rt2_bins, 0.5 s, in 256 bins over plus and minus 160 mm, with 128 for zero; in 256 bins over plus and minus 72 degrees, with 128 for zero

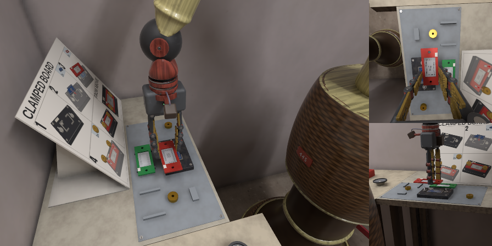R 582 -78 67, 1 3 -100, 100 6 1, 45. Camera 627 354 492, -17 -76 -63, -98 21 0

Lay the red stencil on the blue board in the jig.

0 115 104 121 128 128 128 176
